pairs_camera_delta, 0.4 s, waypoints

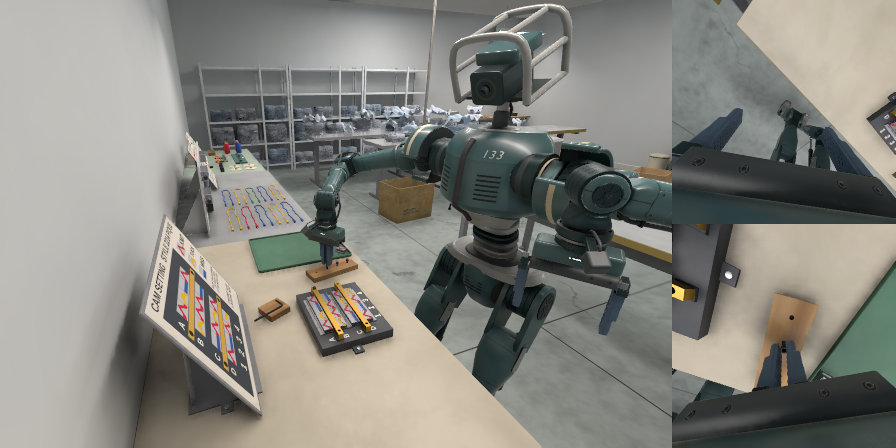R -30 121 1087, 0 92 38, -87 -19 46, 9. L 366 143 546, 0 93 38, -80 -23 55, 110. Base. Camera 574, 0 -92 -38

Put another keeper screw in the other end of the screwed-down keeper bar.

R: position x=+3 y=-30 z=-45 rotation rx=-0.2 ry=-16.9 rz=-6.8 grip=-9 | L: position x=+0 y=+0 z=+0 | base forward=+0 left=+0 turn_left=+0.0
